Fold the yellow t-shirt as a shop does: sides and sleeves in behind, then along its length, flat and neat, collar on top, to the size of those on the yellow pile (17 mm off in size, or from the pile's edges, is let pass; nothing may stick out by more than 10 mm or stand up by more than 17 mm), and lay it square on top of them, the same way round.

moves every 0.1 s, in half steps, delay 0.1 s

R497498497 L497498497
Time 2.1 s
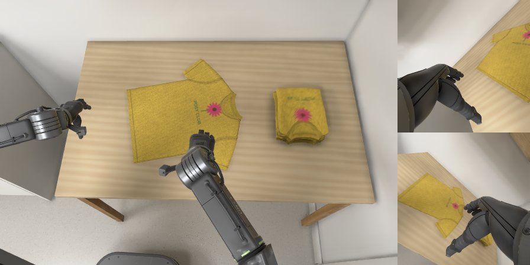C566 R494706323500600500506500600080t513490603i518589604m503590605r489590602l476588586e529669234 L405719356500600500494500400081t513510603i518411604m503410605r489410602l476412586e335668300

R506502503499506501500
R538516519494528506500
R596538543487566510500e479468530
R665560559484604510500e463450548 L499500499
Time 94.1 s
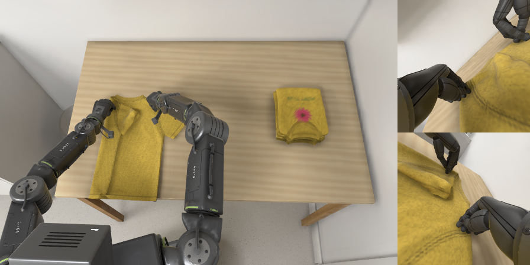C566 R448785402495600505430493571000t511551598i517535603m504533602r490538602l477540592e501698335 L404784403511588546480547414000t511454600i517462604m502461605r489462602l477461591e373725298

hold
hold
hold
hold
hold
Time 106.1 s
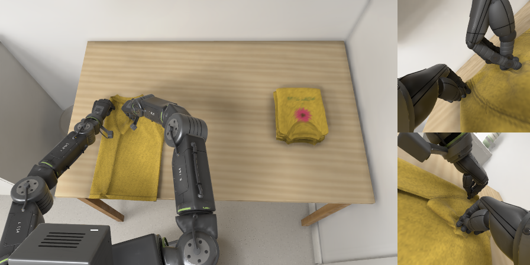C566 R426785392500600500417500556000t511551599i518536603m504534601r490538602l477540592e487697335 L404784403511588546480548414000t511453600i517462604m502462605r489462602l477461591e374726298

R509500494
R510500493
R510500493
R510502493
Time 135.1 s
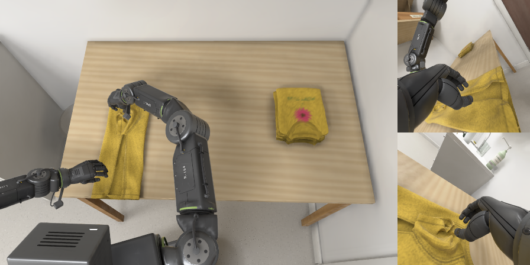C566 R417768393495600502407495537020t513523604i518555605m504556605r489556602l477558591e489696336 L407768326534593516416537462020t513477604i518444606m503444605r489444602l477442591e328693271

R520498492501504504500t500505500i500496500m500495500r500495500l500496500 L500492548501480499500i500505500m500505500r500506500l500505500
R521500490501504504500t500504500i500496500m500495500r500495500l500496500 L498492555501476499500t500497500i500504500m500505500r500506500l500504500
R523498489501504504500t500504500i500496500m500495500r500495500l500496500 L500490562501474499500t500497500i500504500m500505500r500506500l500504500
R523498489501506504500t500504500i500495500m500495500r500495500l500496500 L498492564501472499500i500505500m500505500r500506500l500504500
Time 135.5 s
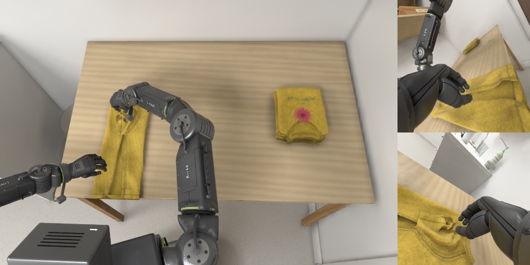C566 R420768392493600503408493539007t513529604i518550605m504549605r489549602l477552591e493694336 L407767334533592520421538452009t513472604i518451605m503451605r489452602l477449591e329695273

R523498489501506504500t500504500i500495500m500495500r500495500l500496500 L500492568501472499500t500497500i500504500m500505500r500505500l500504500
R524500487501506504500t500504500i500495500m500495500r500495500l500496500 L501492569501470499500t500497500i500505500m500505500l500505500
R524500487501506504500t500505500i500495500r500497500l500496500 L502494571503470500500t500497500
R526500489501506504500t500505498i500497499m500498499l500496500 L502494571503470500500t499496501
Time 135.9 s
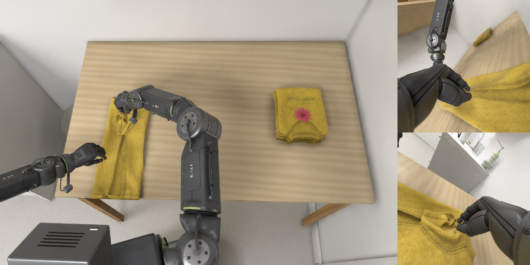C566 R423768390491599504410490542000t513534605i518544606m504543606r489543602l477547591e498691336 L406766346530592525430539440000t513469604i518456606m503457605r489457603l476454592e332697277

R523500489501506504500t501515494i499491497m500496498 L504496572503470500500
R523500489501508504500t501515494i499491496 L504496575503470497500t500495500
R520500489501508504500t501509497i499495498m500498499 L504498575504472499500t501491497i500505498m500502499
R518500487501508504500t501503500i499499500m500499500 L505498574503472500500t502485494i499509497m500504498
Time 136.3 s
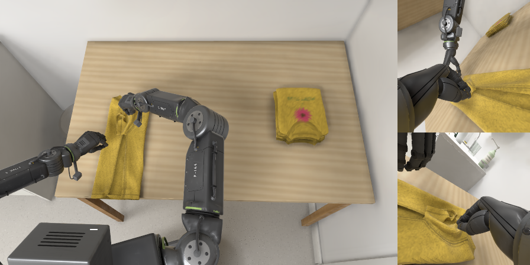C566 R427768389489599506412487546000t511537604i518541605m503541605r489542602l477544591e501689335 L407765358526592530441540430000t512466605i518457606m503458605r489458602l477456591e336701282

R518500487501506504500 L507500575503474500500t501491496i499506498m500502499
R518502487501508504500t501503499i501500500 L508502576503474500500t501498499i499503499m501500500
R516506487501508501500t501502499m500500499 L512506581503474500500m501500500
R514506489501508501500 L515512581503474500500t501497499i500503499
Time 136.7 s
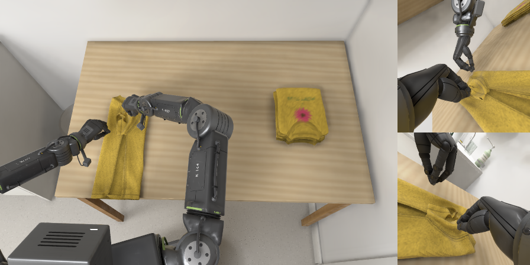C566 R430769387486599507414485549000t512535605i518542606m503541605r489542602l477544591e503686335 L408765372521591535452541422000t512465604i517458605m503459605r489458602l477456591e343705288

R513508487501508501500t501503499 L516518579503474500500
R513510487503508503500t501504499m500499500 L516522574503476500500
R511510489503508503500i499499500 L517524562503480500500
R509510492 L514524551503482500500
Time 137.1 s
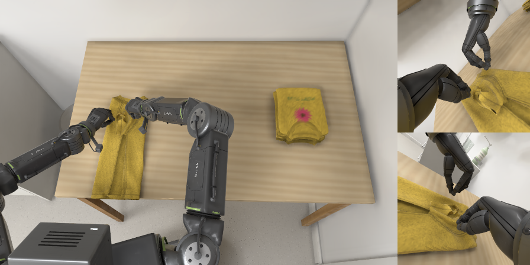C566 R432771386486599509417483553000t512535605i519542605m503542605r489542602l477544591e503684335 L410769385517591538463541417000t512466604i518458605m504459605r489458602l477456591e353710295

R506512492500504500500 L511524534503488500500i500502499
R501512493t500504499 L507526518503492500500
R500512494i500497499 L503524509503494500500
R500512497 L503526503
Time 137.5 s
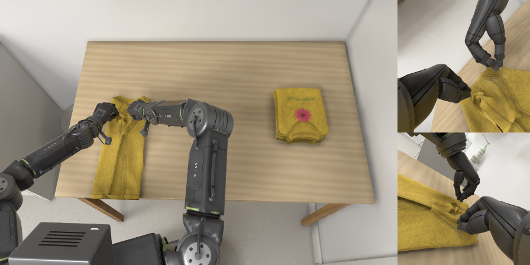C566 R433773385485598510418482555000t512536604i518543606m503542605r489542602l477544591e502684335 L412773391514591540469542415000t512466604i518459605m504459605r489458602l477456591e359715296

R500512497 L501524501
R500512497t501503499 L503526500500498500500t500496499i500500499
R500510497 L503524500t500496498
R500510497 L501524499
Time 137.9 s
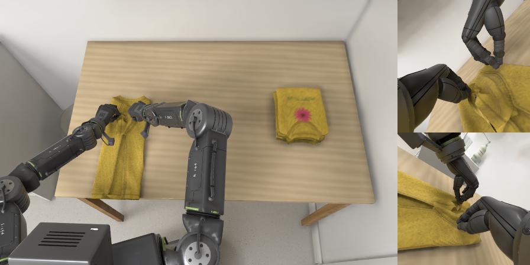C566 R433775385485598510418483555000t512536604i518543606m503542605r489542602l477544591e502686335 L412778392514591540470542414000t512466605i518459605m504459605r489458602l477456591e361719296

R500510497t501504499 L500522497t501491496i500504498m500504499r500504500l500504500
R500510497 L500520497t503478490i499511495m500507497
L500512497t505468482i498517491m501510495
L500506497
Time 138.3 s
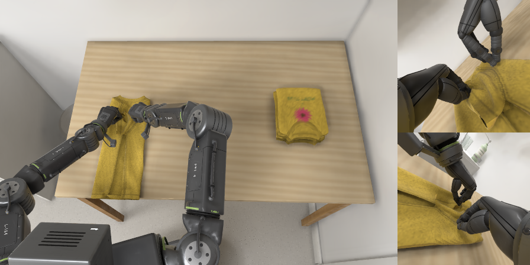C566 R433777385486598510418483555000t512536605i518543606m503542605r489542602l477544591e502688335 L413781392514591540471542414000t510465603i515461604m503461605r489461603l476459592e363722296

Rt500503499 Li500516491
hold
Lt507474484
Rt501504499i499497499 Li498514493
hold
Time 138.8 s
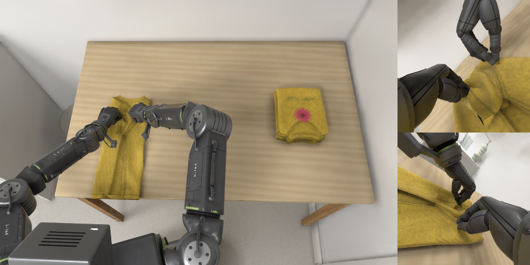C566 R433777385485598510418482555000t512536605i518543606m503542605r489542602l477544591e502688335 L413782392514591540471542414000t510459602i518463603m502460605r489462602l477460591e363723296

Lt506475485i498515492
R497500497t501503499 L499498499
hold
hold
hold
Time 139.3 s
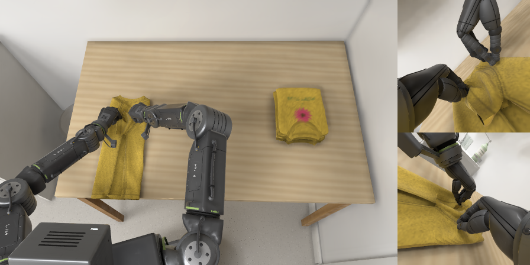C566 R433778385485598510418482555000t512536605i518543606m503542605r489542602l477544591e502688335 L412782392514591540471542414000t510459602i517464603m502460605r489462602l477460591e363723296

Ri500497499
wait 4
Lm503511494
L500502497
L500506497
Rt501504499 L500510497
L500508497
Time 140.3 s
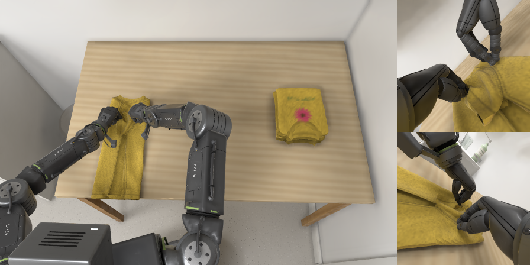C566 R433778385485598510418482555000t512536605i518543606m503542605r489542602l477544591e502688335 L413783392514591540471542414000t510459602i517463604m502459606r489462602l477460591e364723295

L500508497
Rt501503499 L500506497
L500508497
L500506497
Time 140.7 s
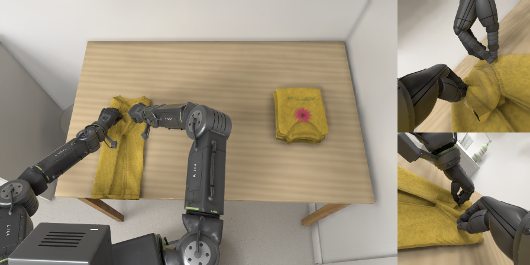C566 R433777385485598510418482555000t512536605i518543606m503542605r489542602l477544591e502688335 L412784392514591540471542414000t510459602i517463604m502459606r489462602l477460591e364724295

R499498499
hold
hold
Rt501504499
hold
hold
Rt500503499
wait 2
R500506497
R500514497t501503499
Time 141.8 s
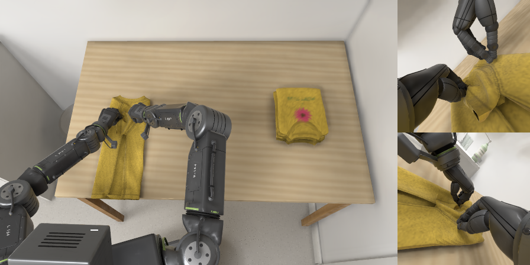C566 R432778385485598510418482555000t512536605i518543606m503542605r489542602l477544591e502688335 L412784392514590540471543414000t510459602i517463604m502459606r489462602l477460591e364724295

R500518497
R501518499t501504499 L500504497
R501518499
R501516499t502511496i499493497m501495498r500496500l500496500
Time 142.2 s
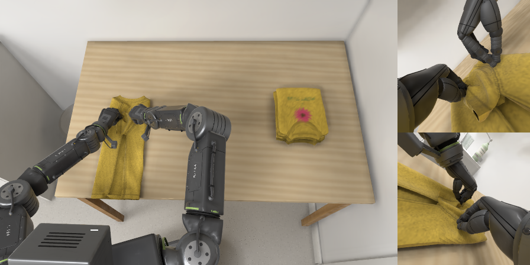C566 R433781385486598510418483555000t512536605i518543606m503542605r489542602l477544591e502691335 L412784392514590540471543414000t510459602i517463604m502459606r489462602l477460591e364724295

R499514499t503522489i498486494m501492496
R499512499t505532481i497481491m501489495
R500510497m501490495
hold
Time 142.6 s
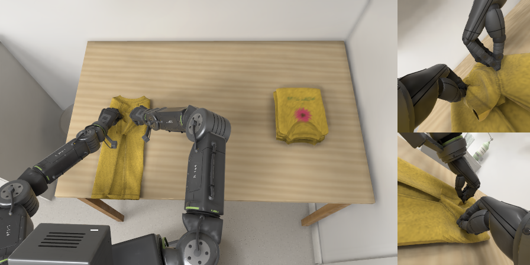C566 R432783385485598510418483555000t511541603i518540605m503540605r489538602l477540591e502693335 L412784392514590540471543414000t510459602i517463604m502459606r489462602l477460591e364724295

R501502499t506528483i497483491m501489494
R503502497
R504502499
R507500499
R509500497
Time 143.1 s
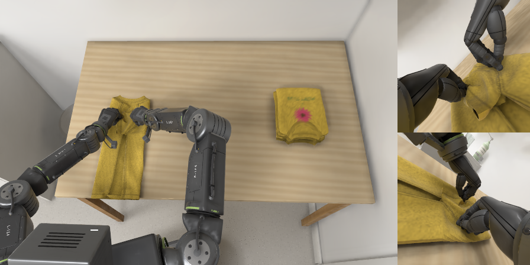C566 R433784385485598510418482555000t512542603i518540605m504540605r489538602l477540591e502694335 L412784392514590540471543414000t510459602i517463604m502459606r489462602l477460591e364724295

R511500497t505527483
R511500497
R511500497
R514500497
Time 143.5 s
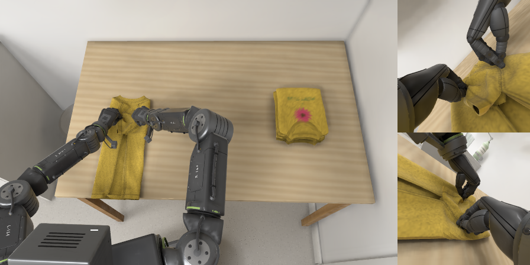C566 R435784385485598510418482555000t512542603i518540605m504540606r489538602l477540591e504694335 L412784392514590540471543414000t510459602i517463604m502459606r489462602l477460591e364724295

R514500497
R517500497
R517500497
hold
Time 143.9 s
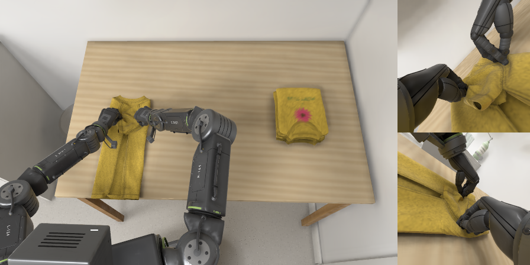C566 R437784384485598510418482555000t512542603i518540605m504540606r489538602l477540591e507694335 L412784392514590540471543414000t510459602i517463604m502459606r489462602l477460591e364724295

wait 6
R501500499
hold
hold
hold
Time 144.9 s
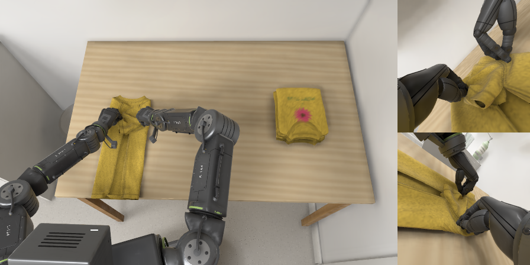C566 R438784384485598510418482555000t512543603i518540605m504540606r489538602l477540591e508694335 L412784392514590540471543414000t511459602i517463604m502459606r489462602l477460591e364724295

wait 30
R500502500
hold
hold
R500502497
R500504497
Lt506475485
hold
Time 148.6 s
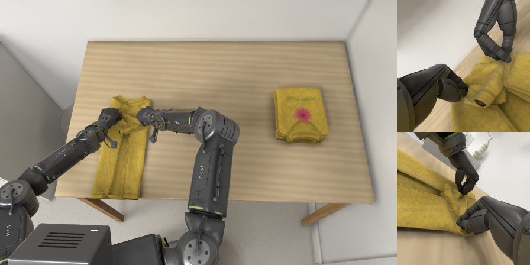C566 R438784384485598510418482555000t512543603i518540605m504540605r489538602l477540591e507695335 L412784392514590540471543414000t511458602i517463604m502459606r489462602l477460591e364724295

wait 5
L496504499
L493504499
L490502499
L489502500
L487504498
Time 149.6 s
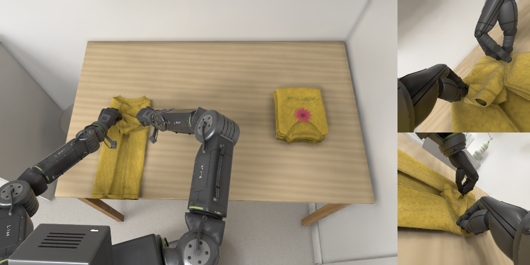C566 R438784384485598510418482555000t512543603i518540605m504540605r489538602l477540591e507695335 L412784392514590540470543414000t511458602i517463604m502459606r489462602l477460591e364724295

L487502498
L487502498
L487502498
L486502500
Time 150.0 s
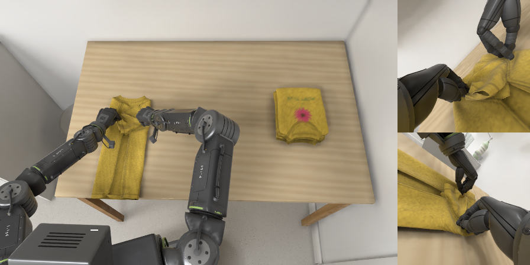C566 R438784384485598510418482555000t512543603i518540605m504540605r489538602l477540591e507695335 L410784392514591540471542414000t511457602i517462604m502459606r489462602l477460591e363724295

L486502500
L486502500
L486502500500498500500
L486502500
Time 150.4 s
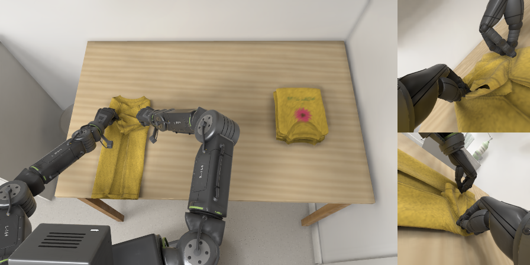C566 R438784384485598510418482555000t512543603i518540605m504540605r489538602l477540591e507695335 L408784392514591540471542414000t511457602i517462604m502459606r489462602l477460591e362724295

L486500500
L489498500
L490494499
R500504497 L492488497
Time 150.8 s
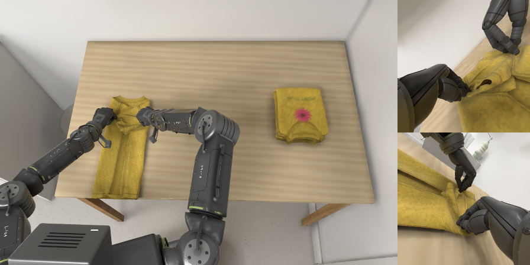C566 R438784384485598510418482555000t512543603i518540605m504540605r489538602l477540591e507695335 L407784392514591540471542414000t511457602i517462604m502459606r489462602l477460591e362724294

L493480496
R500502497 L494474497499502501500t506476485
L494468497497504500500
L493462496496506501500
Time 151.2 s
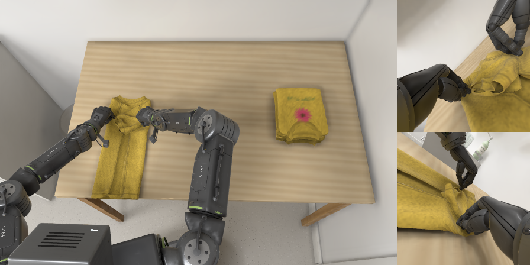C566 R438784385485598510418482555000t512542603i518540605m504540605r489538602l477540591e507695335 L405781392514591540471542414000t511457602i517462604m502459606r489462602l477460591e359720295

L494454494496508501500
R500504497 L493448493494512503500t502500500i500501500m501502498r500499500
L493446493493514501500i499500500m501501498r500496500l500496500
R501502499 L493458496493510501500t502500500i499500500
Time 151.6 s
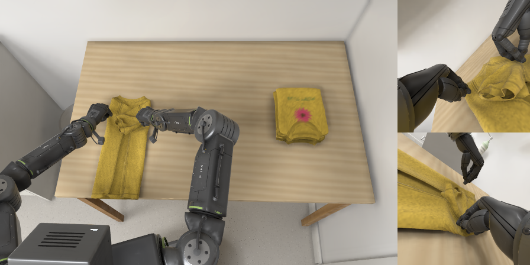C566 R438784385485598510418482555000t512542603i518540605m504540605r489538602l477540591e507695335 L404773392515592537466540415000t511459602i518461604m503459606r489461602l477460591e356709297

Lt502494497i500503498m501503498l500497500
Lt502499499i501501500m500502499
R500504497 Lt501502500i501499500m500501499
Lt500503500i501499500
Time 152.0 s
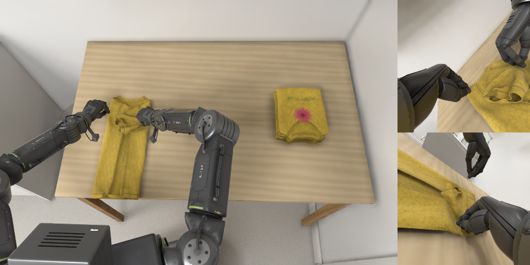C566 R438784385485598510418482555000t512542603i518540605m504540605r489538602l477540591e508695335 L403769391515593534463538415000t511459602i518460605m503458606r489458602l477456591e357704298

R500502497 Li501499501m500501500
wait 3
L501500496t499502500i501498501
hold
hold
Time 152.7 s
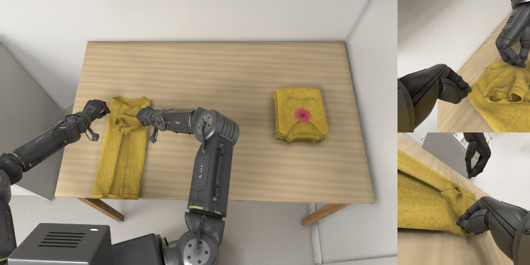C566 R438784385485598510418482555000t512542603i518540605m504540605r489538602l477540591e507695335 L404769391515593534463537415000t511460601i520460605m502458605r489458602l477456591e356704298

Lt499502500
hold
hold
hold
hold
hold
hold
hold
hold
hold
hold
hold
Lm501500499
hold
hold
Lm500501500
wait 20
R500494497t505524485i497485492m501491495r500501500l500501501 L497494491499498501500t498503501i501499500m500499500r500499500l500499500
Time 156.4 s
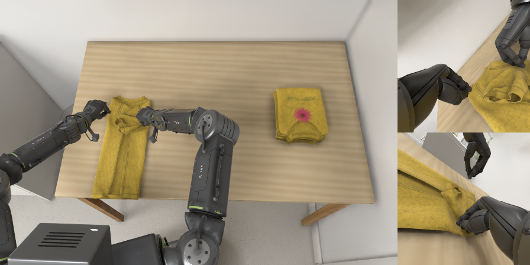C566 R438784385485598510418482555000t512542603i518540605m504540605r489538602l477540591e507695335 L404769391515593534463537415000t511461601i520459605m503459605r489458602l477456591e356704298

R501486499t503508495i499498499m500502499r500507500l498506501 L493488484497496503500t498510502i501492502m500493501r500493500l499494501
R501476499500502500500t501487501i500511500m500511500r499515501l498518501 L490480476494492503500t498518502i501485503m500488501r500489500l499488501
R500468497500504500500t502478502i500518501m500518501r500516500l499518500 L486478472494492503500t499519502i501484502m500487501r500488500l500486500
R500464497500506500500t501478503i500513501m500514501r501510500l501511499 L485474467494492503500i500490500m500489500r501493499
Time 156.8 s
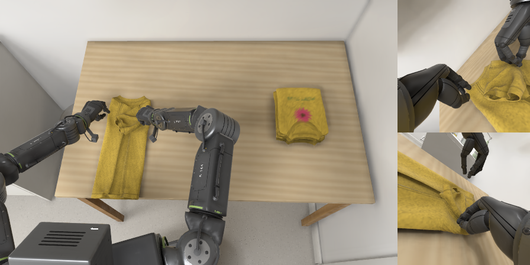C566 R439781385485598510419482556003t512534603i518549605m503550605r489551603l475555593e507691335 L402767388513594532465535413015t510476603i521449608m503448606r489448602l476445592e353700297

R501462496500506500500i499509500m501509500r501508499l501505499 L482476465493490504500t501505500i499492499r500493500l501494499
R504460496500508500500r500505500l502503499e497462497 L483476463491490503500t501501500i499494498
R504458496500508500500e500458494 L482478465491490503500t501500501i499496499e485460487
R509456494500510500500i500501500e506464494 L483480463491490503500t501500501i499499499r500499500e483462489
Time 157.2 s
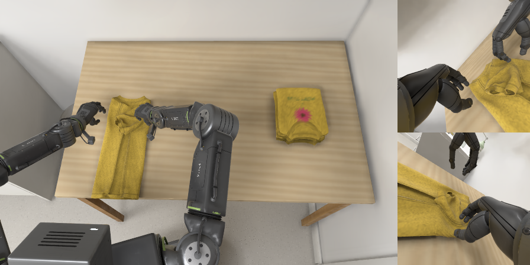C566 R439775384486598511421482559025t513520604i518558605m504559605r489559602l477560591e507684334 L399764383509595529470531410027t510481603i520441606m503442606r489441602l477439591e349695294

R511456492499512499500e513466493 L480480463491490503500e483466486
R517456489499514499500e521468490 L479482462493490501500t501499500i499500499e482470487
R520456486499516499500e526470489 L478484463493490501500i499500500e483472486
R521458485500518500500e526472489 L480484466493490501500t501499501i499500500
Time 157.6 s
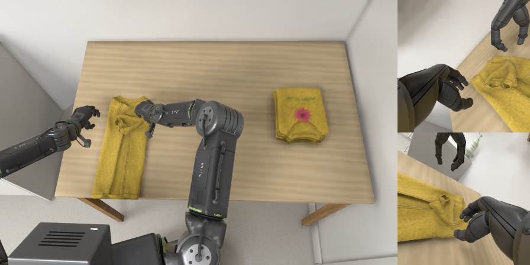C566 R441768383487598511426483565026t512520605i518558605m504559605r489559602l477560591e510678333 L395761377507596526475527407027t511481604i518441605m503442606r489441602l477439591e345690291

R524460482500518500500e524470487 L479486467493490501500
R524462482500518500500e524472487 L480486469493490501500
R526466483499518499500e526474486 L482488470494492503500
R523468483499516499500 L483490474496492501500t501500500
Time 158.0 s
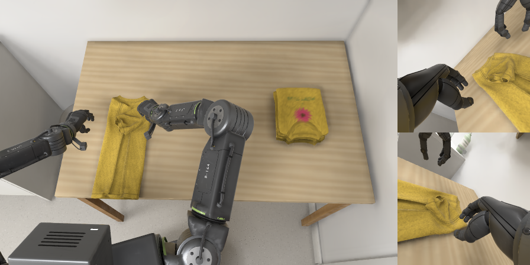C566 R445762381488598513434482573026t512520605i518558605m504559605r489559602l477560591e515673330 L392758372504597523480523405026t512480605i518441606m503442606r489441602l477439591e342686288

R521472485500514500500 L486494477496494501500
R514480489500510500500 L490496484
hold
hold
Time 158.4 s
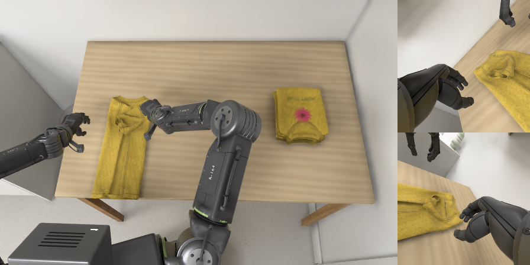C566 R448758379489598513439483577026t512520605i518558605m504559605r489559602l477560591e518671328 L390758369503598521483521404026t513480605i518441606m503442606r489441602l477439591e341685286

hold
B500501499
B503507490
B509519475
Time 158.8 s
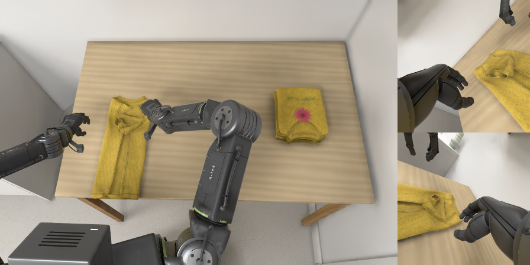C566 R449758379489598513440483578026t512520605i518558605m504559605r489559602l477560591e518670328 L391758370503598521482521404026t513480605i518441606m503442606r489441602l477439591e340685288

B516532458
B522541445
B525546437
L499500499 B525548435
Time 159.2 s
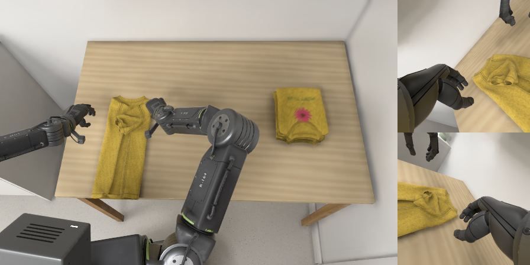C566 R453758382492599515452483586026t512520605i518558605m504559605r489559602l477560591e514670321 L394758382507598520467521408026t513480605i518441606m503442606r489441602l477439591e333685308

B524545439
B520538449
R504498496 B514528463
B507515480
